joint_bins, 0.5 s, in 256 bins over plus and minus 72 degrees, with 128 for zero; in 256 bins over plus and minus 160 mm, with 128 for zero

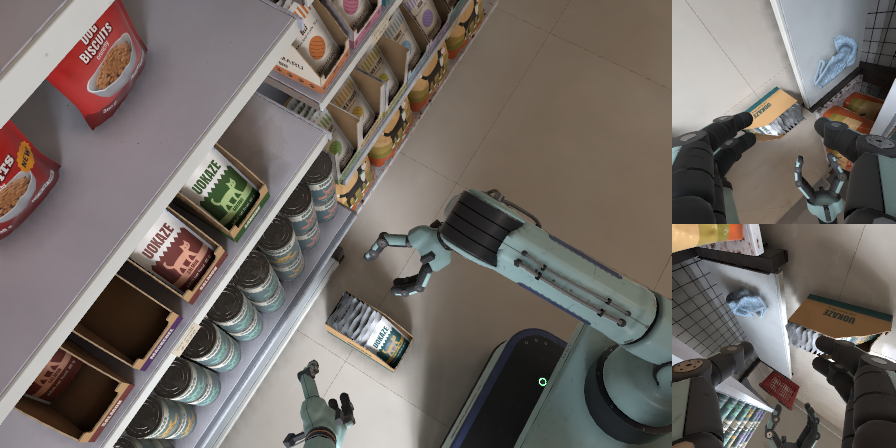R joints -15 73 -47 118 -34 -85 -97, 591 -174 242, 49 57 -65, -84 13 -52, 80, tips 0 -52 177, 15 51 178, -15 51 178. L joints 38 56 30 122 38 -11 94, 563 126 272, 33 -52 -79, 79 -30 53, 80, tips 0 52 177, 15 -50 178, -15 -50 178. Torso joints 26. Camera 427 171 1660, 22 -25 -94, -84 -54 -5

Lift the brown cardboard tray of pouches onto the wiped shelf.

127 142 125 123 131 127 110 135 128 128 128 128 128 128 128 128 128 138 161 135 122 106 101 153 133 128 128 128 128 128 128 128 128 128 128
